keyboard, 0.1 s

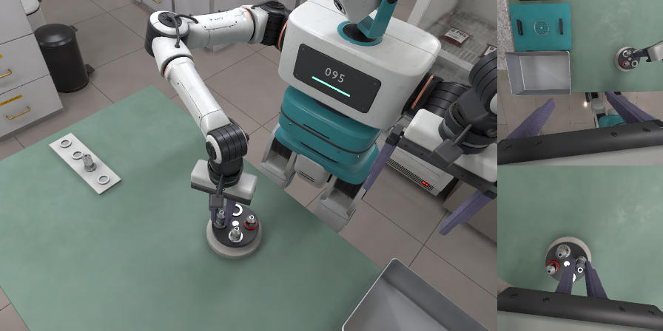R 9 746 436, 0 100 0, -96 0 29, 23. L 320 491 333, 0 100 0, -81 0 59, 128. Base. Camera 824, 8 78 62, 100 -10 0

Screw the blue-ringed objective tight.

R> x23
